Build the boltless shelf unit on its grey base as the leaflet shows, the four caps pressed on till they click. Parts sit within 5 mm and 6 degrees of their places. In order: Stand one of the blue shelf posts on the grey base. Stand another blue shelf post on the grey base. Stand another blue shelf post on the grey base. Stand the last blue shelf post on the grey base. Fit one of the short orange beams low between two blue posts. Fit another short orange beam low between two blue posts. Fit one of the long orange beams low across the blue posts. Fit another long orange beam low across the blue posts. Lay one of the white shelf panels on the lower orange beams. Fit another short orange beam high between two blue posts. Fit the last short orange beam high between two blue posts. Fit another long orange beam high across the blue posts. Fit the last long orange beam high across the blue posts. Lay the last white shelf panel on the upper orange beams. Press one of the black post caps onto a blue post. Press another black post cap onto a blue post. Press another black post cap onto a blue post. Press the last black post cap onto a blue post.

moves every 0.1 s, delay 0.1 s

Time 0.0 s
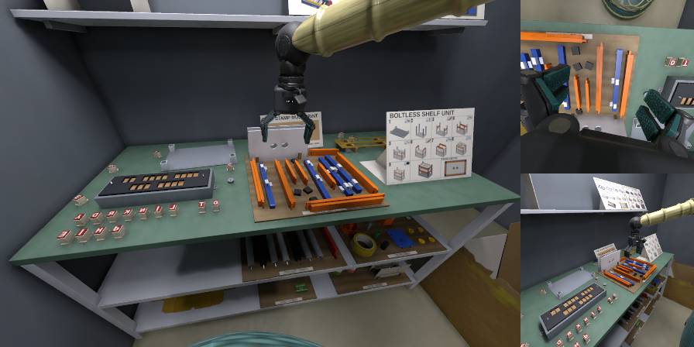C536 R519557372500600499400500509112e600474287

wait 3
Re500498501
hold
Re500494502
Re500493503
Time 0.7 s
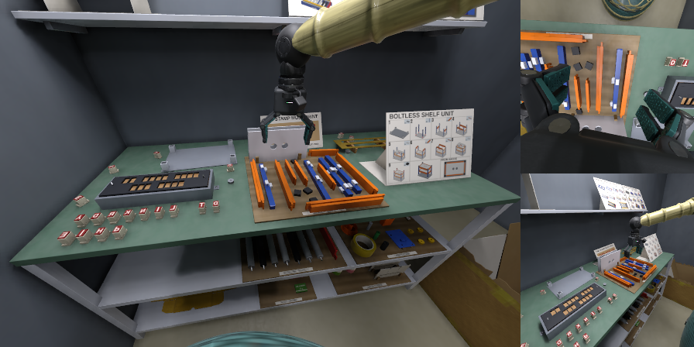C536 R519558372500600499400500509112e600474287

R499500500e500492503
Re500492503
Re500490503
Re500489504
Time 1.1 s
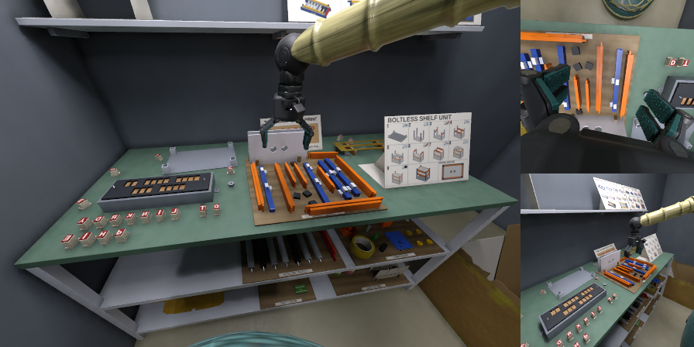C536 R519563372500600499400500509112e600476289

Re500489504
R500501500e500488505
Re500487505
Re500486506
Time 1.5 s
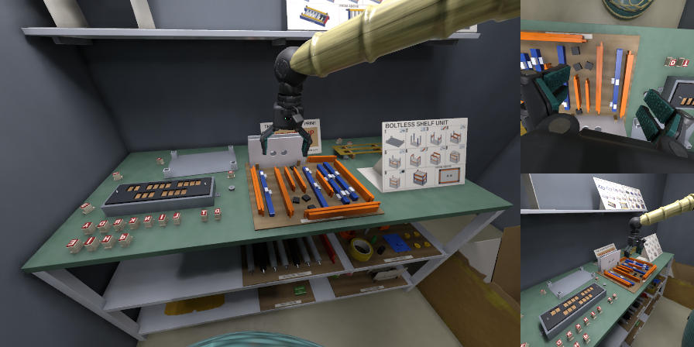C536 R519569372500600499400500509112e600477290

Re500486506
Re499484506
Re499484507
Re499483507
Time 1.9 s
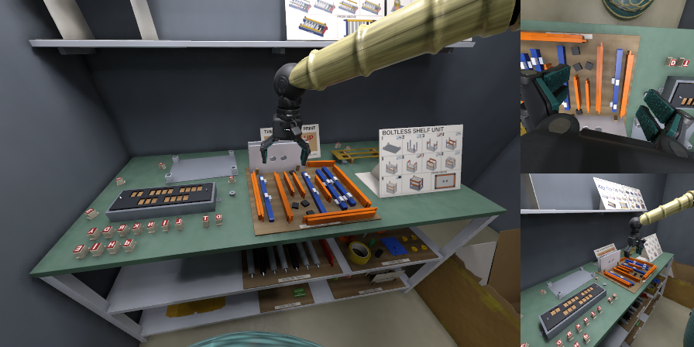C536 R519577372500600499400500510112e600479293

Re498483508
Re498483508
Re498484508
Re498484507
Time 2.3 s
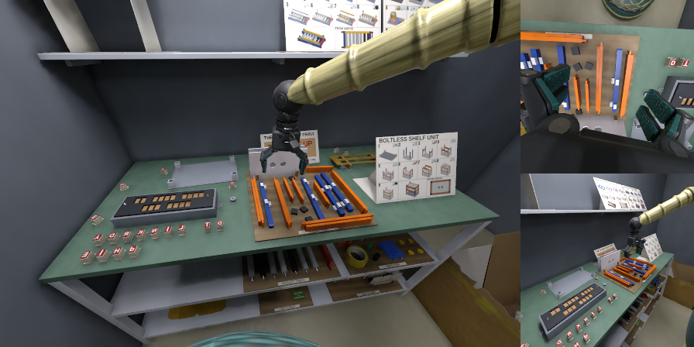C536 R519587372500600499400500509112e599481297

Re498484507
Re497484508
Re497484508
Re497485508
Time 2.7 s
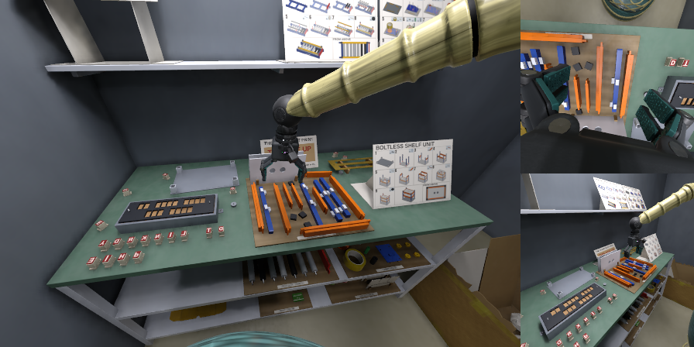C536 R519595372500600499400500510112e598483300

Re497485508
Re497485509
Re496485509
Re496485509
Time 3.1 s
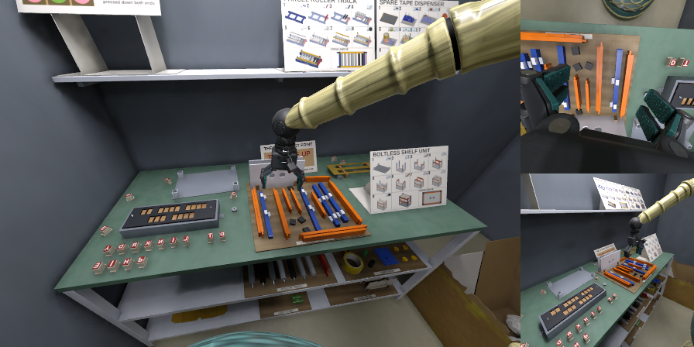C536 R519604372500600499400500510112e597485304

Re496485509
Re496485509
Re495485509
Re495485509
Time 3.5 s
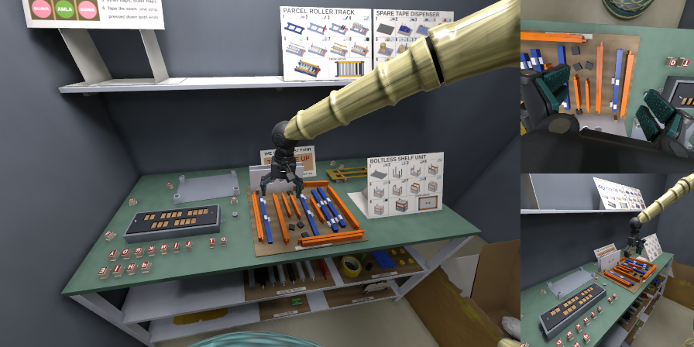C536 R519613372500600499400500510112e595488308

Re495486509
Re495486509
Re495486509
Re495486509
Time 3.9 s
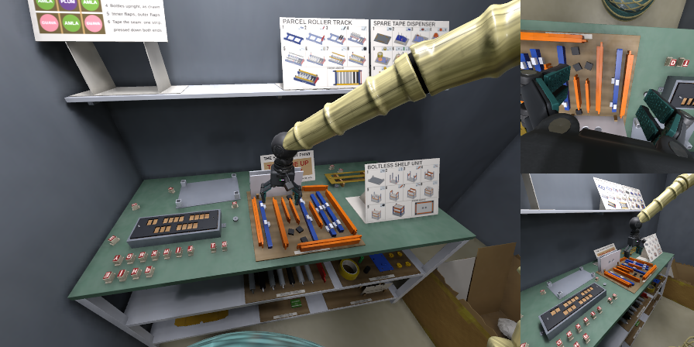C536 R519622372500600499400500510112e592490312

Re495487510
Re494487510
R500499500e494487509
Re495489508
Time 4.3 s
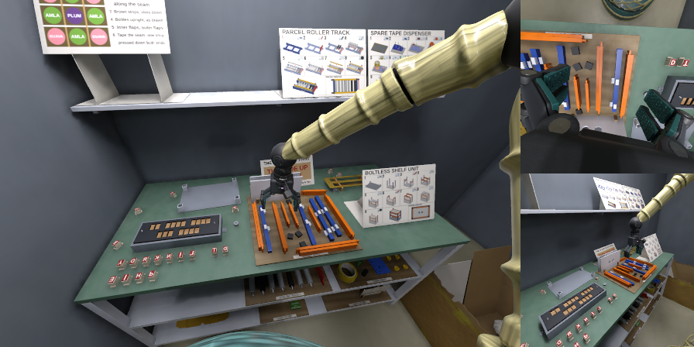C536 R519631372500600499400500510112e590493316

Re496490507
Re496492506
Re496493505
Re497494504
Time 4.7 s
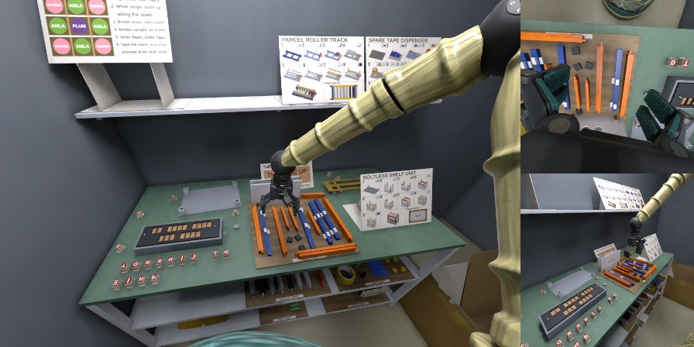C536 R519637372500600499400500510112e588496319

Re497494504
hold
R499498500e498496502
Re499497502
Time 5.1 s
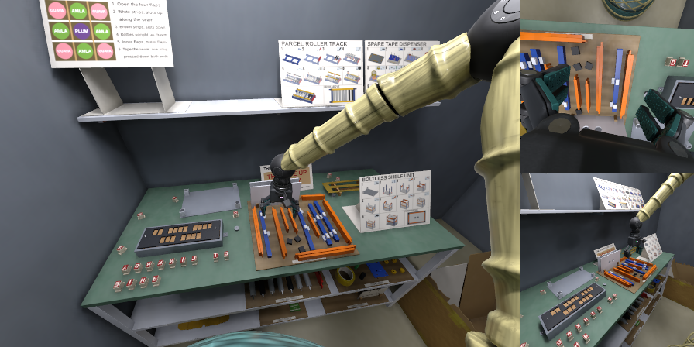C536 R519640372500600499400500510112e587497321

hold
hold
R500500500
hold
hold
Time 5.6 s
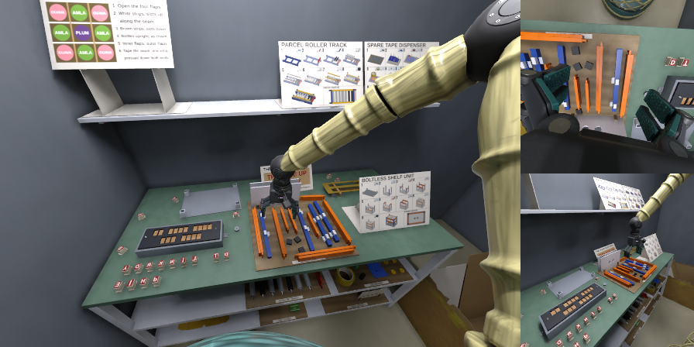C536 R519641372500600499400500510112e586497322

R511499495500499499497
R524500490499498498490
R541500483499497497500
R554501479499496496492e530491480
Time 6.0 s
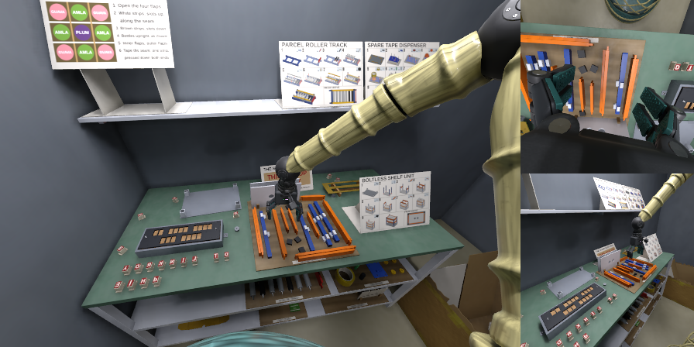C536 R526641369502600499400502508102e589496320

R560500476499495495500e535492477
R564501474498495494492e535492474
R564501474498495494500e532492473
R565501474498495494492e531492472
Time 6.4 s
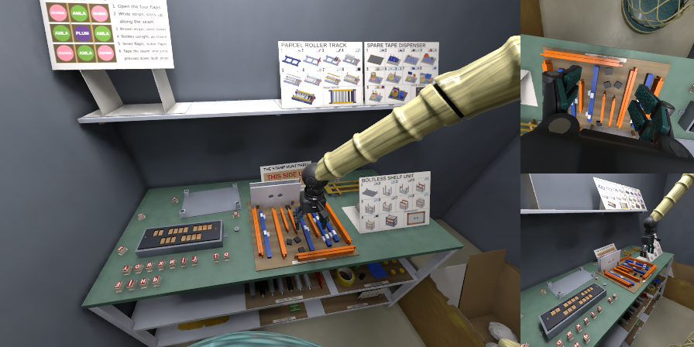C536 R552642359508600497400508500087e603492310

R565500474498496494500e529492471
R565501473498496494492e528494470
R565501474498495493500e527495469
R565500474498495493492e525496468
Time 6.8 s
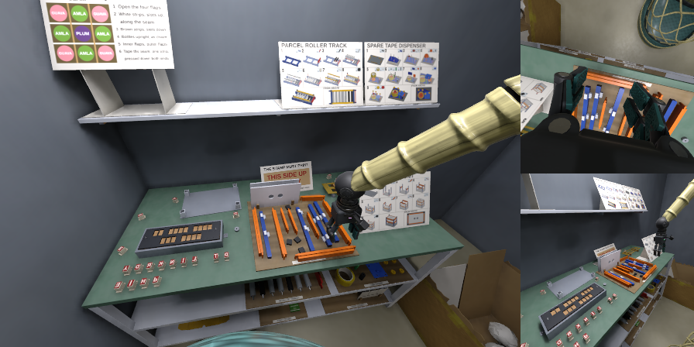C536 R580643348516599496401515493072e617490297

R565500475498495493500e524496467
R565500474498495494492e522496468
R565501474498495494500e520496468
R565501474498496493492e518497468
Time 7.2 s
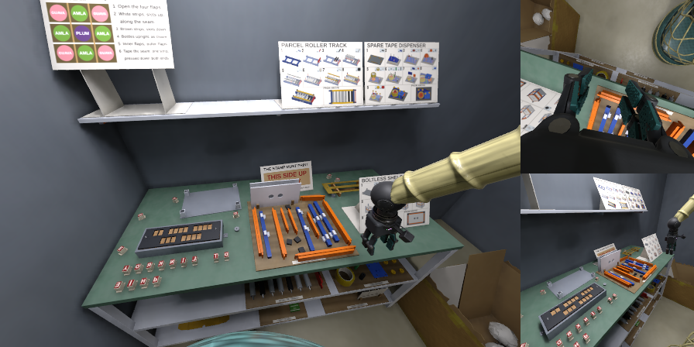C536 R608643337523597496404522485057e629489282

R565500474498496493500e516498469
R565499474498495493493e514497470
R562500475498495493500e511498474
R557500477498496494500e507499478
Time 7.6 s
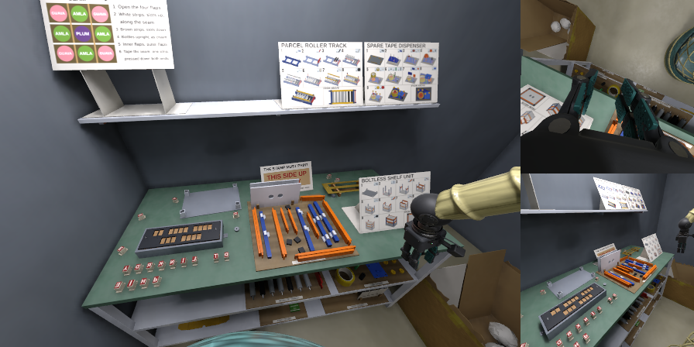C536 R635644326531595495407529478042e638489267

R543500483499497495500e502497486
R529499489499498496500e493493499
R515498495499499497500e490493506
R504498499500500498497
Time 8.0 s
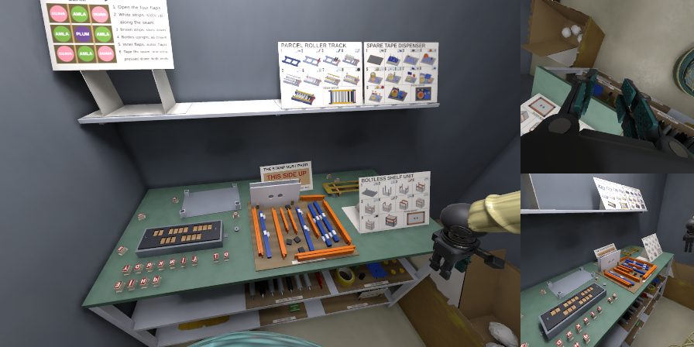C536 R652644320536593495410534473043e640487261

hold
hold
hold
hold
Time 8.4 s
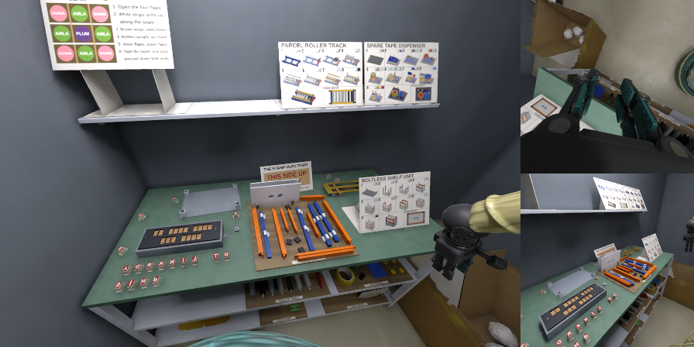C536 R652644319537593496410535474040e638486261

hold
hold
hold
R499499500
R499499501
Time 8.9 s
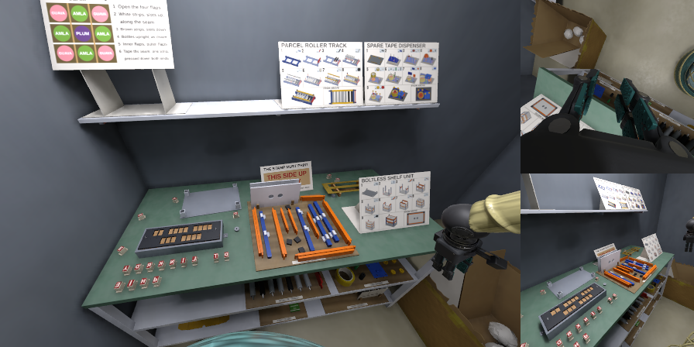C536 R652644319537593496410535474040e638486262

hold
hold
hold
B500500502
B500500506
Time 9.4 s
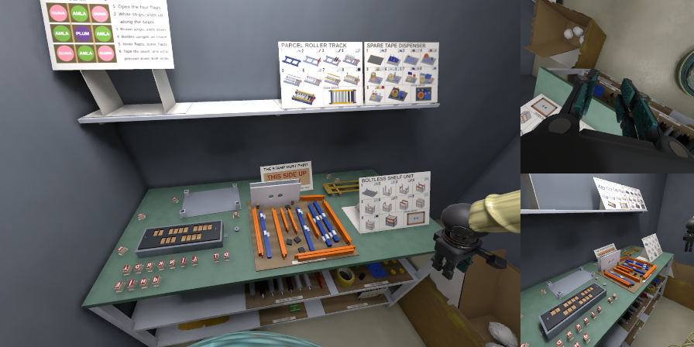C536 R652644320537593496410535474040e638486262

B500500513
B500500521
B500500529
R498499501 B500500535
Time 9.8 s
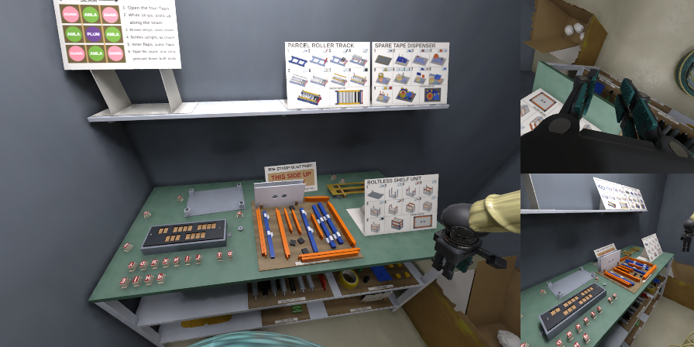C536 R652644320537593496410535474040e638486262

B500500542
B500500548
R499500501 B500500555
B500500560
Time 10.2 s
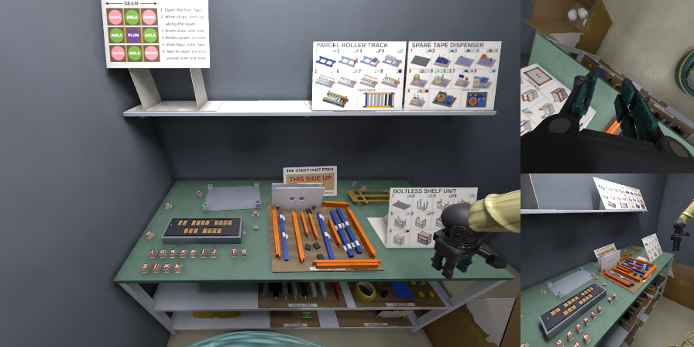C536 R652644320537593496410535474040e638486262

B500500565
B500500568
R498499500 B500500574
B500500576
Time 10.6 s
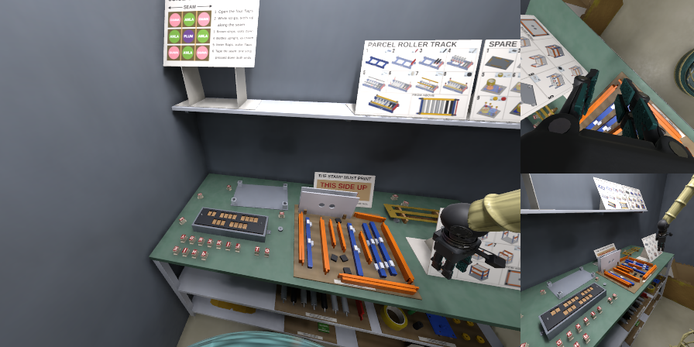C536 R652644320537593496410535474040e638486262

B500500580
B500500583
B500500585
R499499500 B500500585
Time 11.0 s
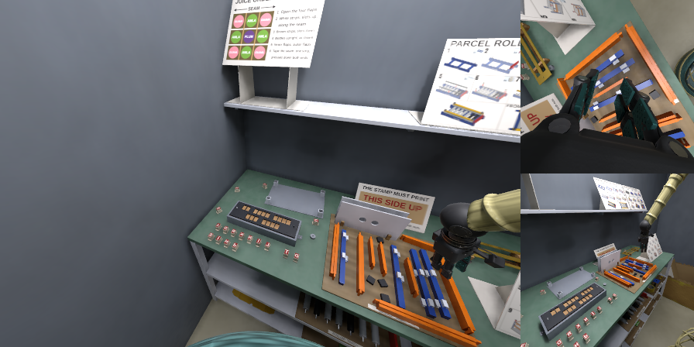C536 R652644320537593496410535474040e638486262

B500500585
R499499500500499500500 B500500586
B500500584
R499499500500500500500 B500500582
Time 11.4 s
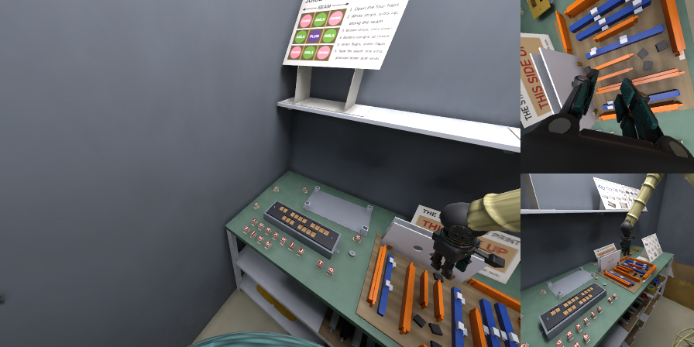C536 R652644320537593496410535473040e638486262

B500500581
B500500578
B500500575
B500500571
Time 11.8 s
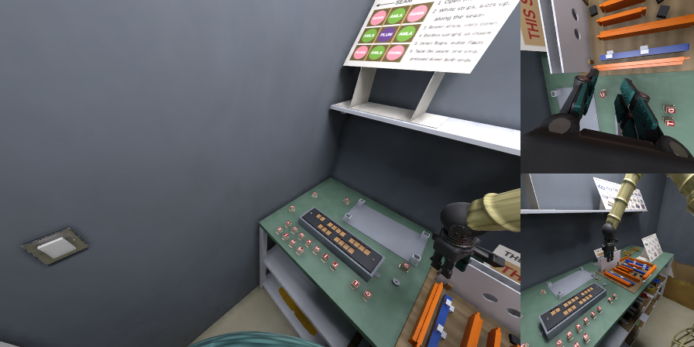C536 R652644320537593495410534473040e638486262

R500500499 B500500566
B500500560
B500500556
R499499499 B500500550
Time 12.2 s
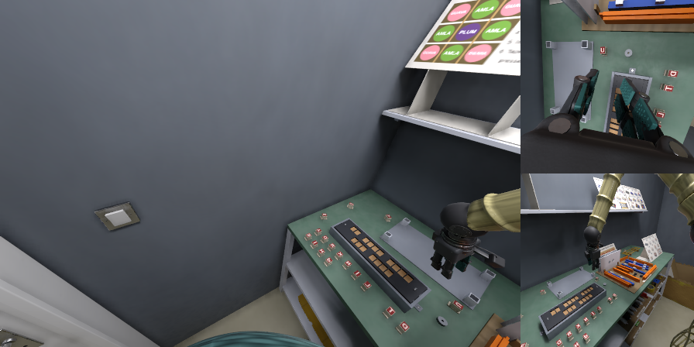C536 R652644320537593495410534473040e638486262

R499499499 B500500544
R500499499 B500500537
B500500530
B500500523
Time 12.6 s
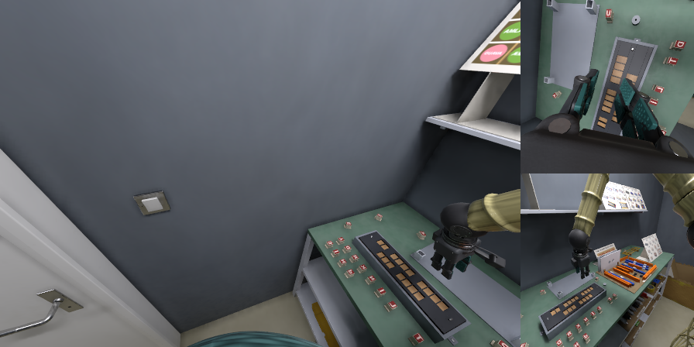C536 R652644320537593495410535473039e638486262

R500500499 B500500516
R500500498 B500500508
hold
R500499499
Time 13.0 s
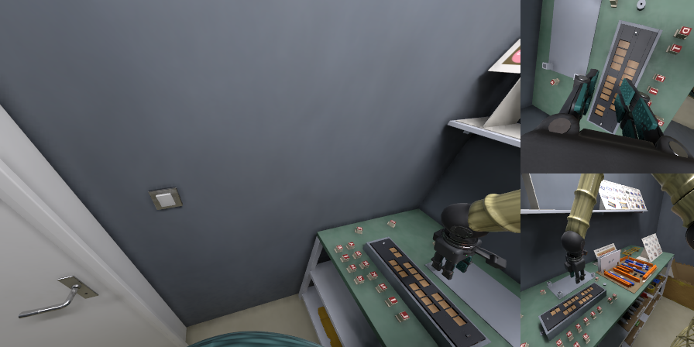C536 R652644319537593495410535473040e638486261

hold
hold
hold
B503500500
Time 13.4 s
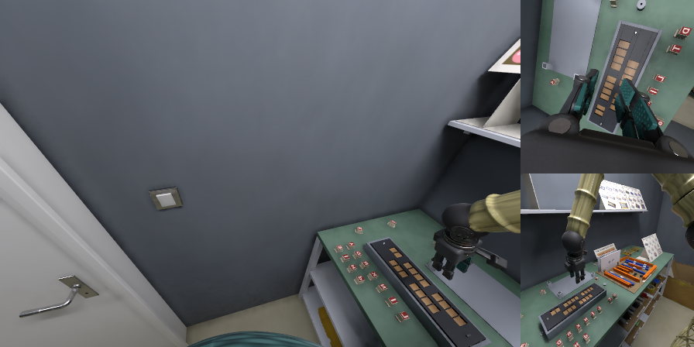C536 R652644319537593496410534473040e638486262

B512500499
B525500496
B537500494
B547500493
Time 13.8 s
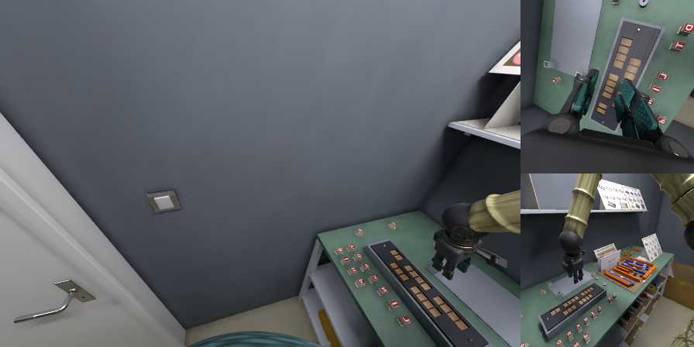C535 R652643320537593496410535473040e638486263

B556500492
B560499491
B563499491
B561500493
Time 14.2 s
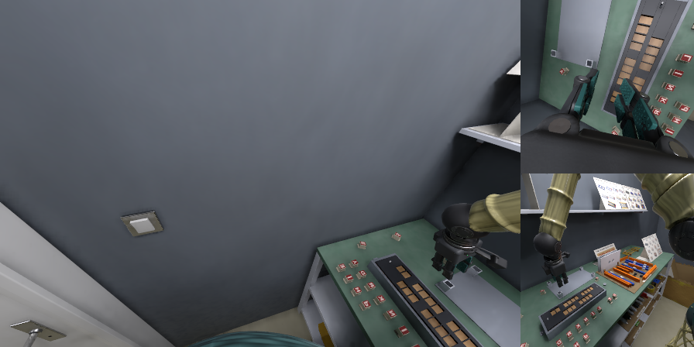C536 R652644320537593496410535473040e638486262

B557500494
B549500493
B540500494
B528500496
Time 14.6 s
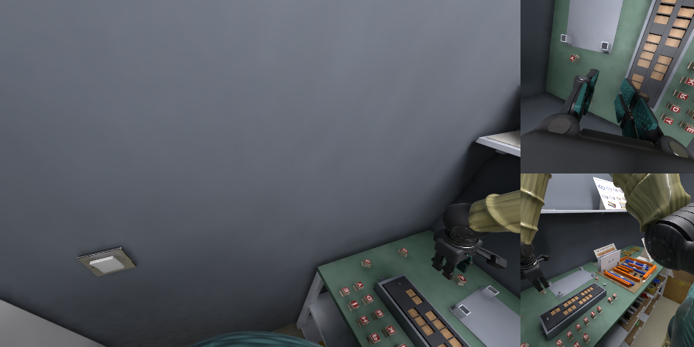C536 R652644319537593495410534473040e638486260

B514500497
B504500497
B500500492
B499500483
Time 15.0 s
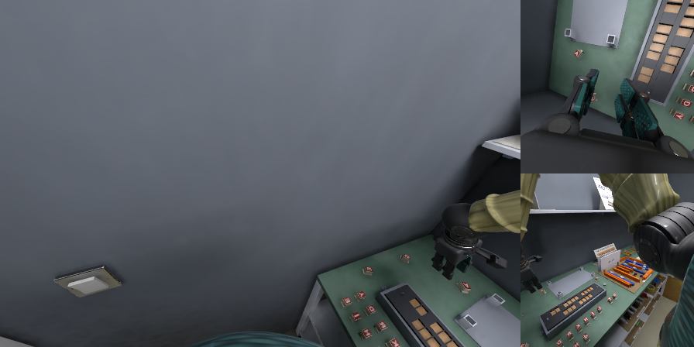C536 R652644319537593495410534473040e638486261

B500500474
R501500500 B500500465
R501500498 B499500457
B499500449
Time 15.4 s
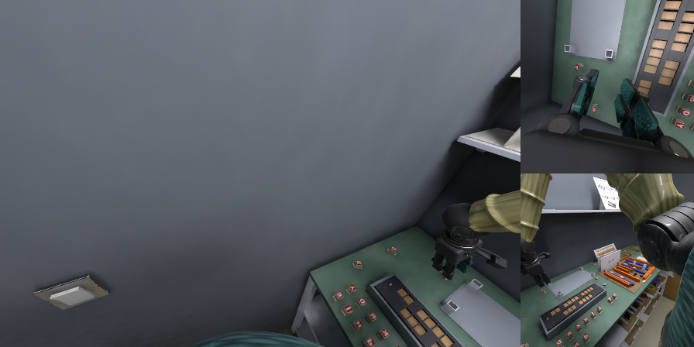C536 R652644319537593495410534473040e638486261

B500500443
B500500437
B500500432
R500500499 B500500427
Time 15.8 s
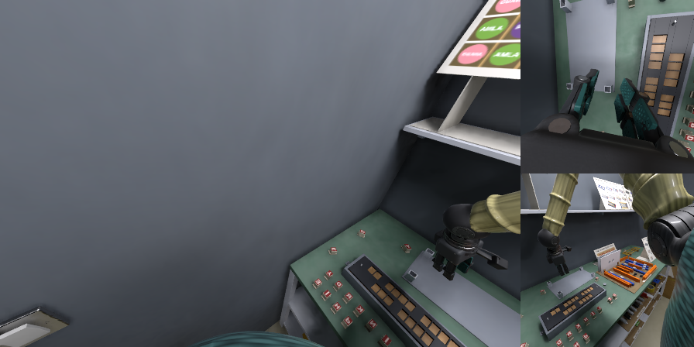C536 R652644319537593496410534473039e638486261

R500499498 B500500423
B500500420
B500500417
B500500417
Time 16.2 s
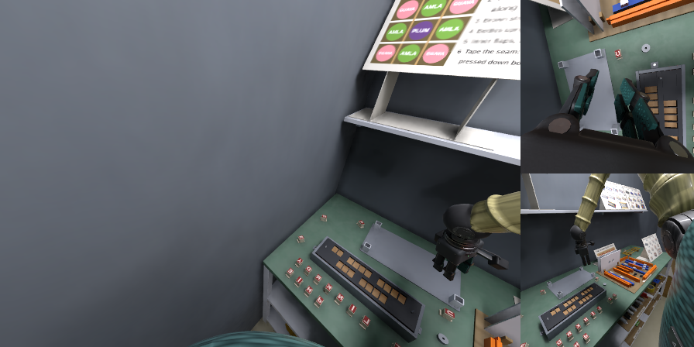C536 R652644319537593496410534473040e638486261

B500500417
R500499499 B500500416
B500500419
R499499500 B500500421
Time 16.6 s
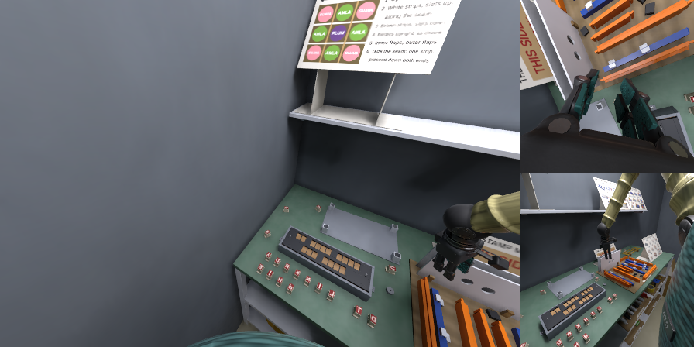C536 R653644319537593496410534473040e638486261

B500500424
B500500428
B500500434
B500500441
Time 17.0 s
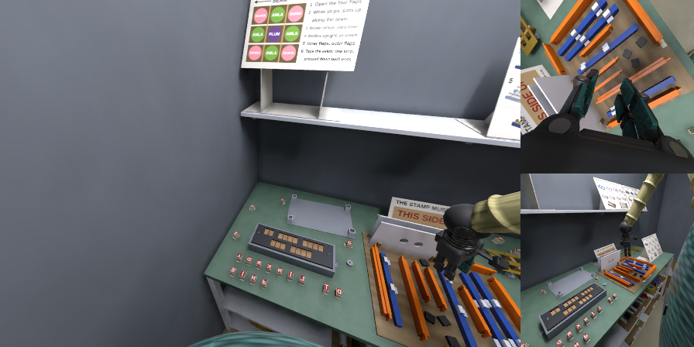C536 R653644319537593496410534473040e638486261

R498500501 B500500446
B500500454
B500500461
R499499501 B500500469
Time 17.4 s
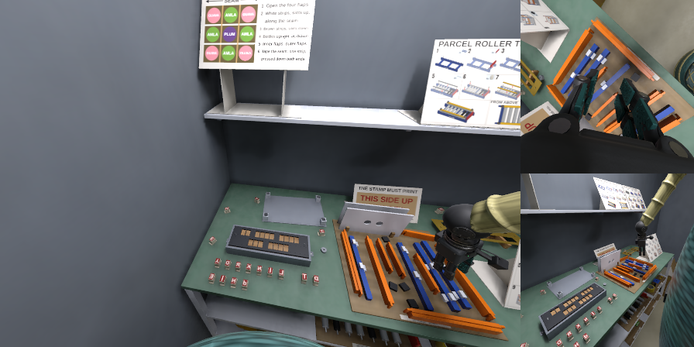C536 R652644319537593496410534473040e638486261

B500500478
R498499501 B500500487
R498499502
hold
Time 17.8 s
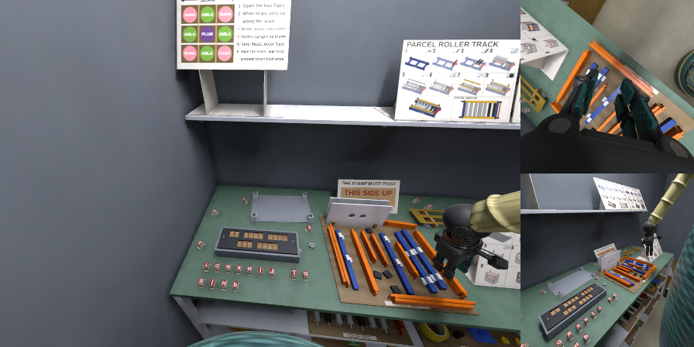C536 R652644319537593496410534473040e638486262

R499500501
hold
hold
R500501501500501500494
